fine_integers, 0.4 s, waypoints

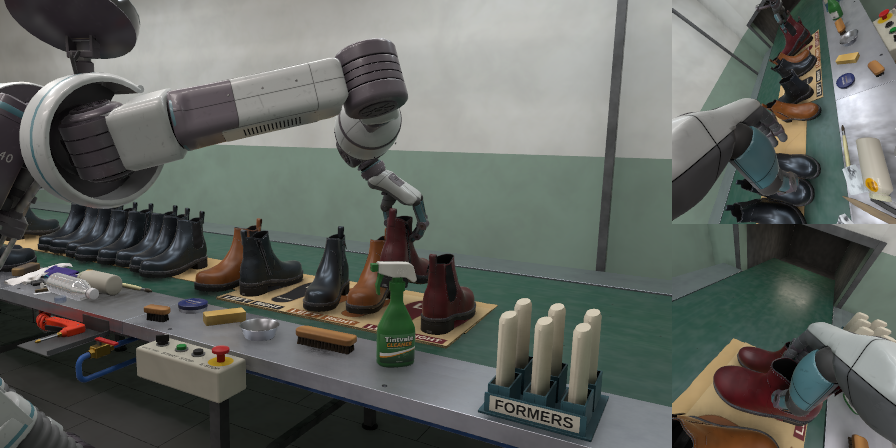R 827 -298 985, 24 16 -96, 26 -96 -9, 41, tips 22 28 153, 31 88 154, 6 90 154. L 445 539 1061, 20 17 -96, -67 74 -1, 60, tips 21 -17 153, 30 -98 155, 6 -98 154. Base. Camera -404 -1236 1253, 71 68 -16, 69 -72 1
82742,-29789,98485,-29662,-3681,-3965,4082,2213,2783,15275,3063,8761,15395,565,9050,15379,44456,53854,106140,-10415,26915,1267,6030,2145,-1749,15314,2956,-9801,15480,584,-9837,15432,0,0,0

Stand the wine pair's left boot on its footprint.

82649,-29783,96395,-29645,-3691,-4042,2641,2541,5889,14367,2983,6801,14812,603,7914,15071,44381,53867,106125,-10416,26912,1253,6010,2125,-1734,15322,2952,-9766,15488,586,-9845,15397,-16,0,-2
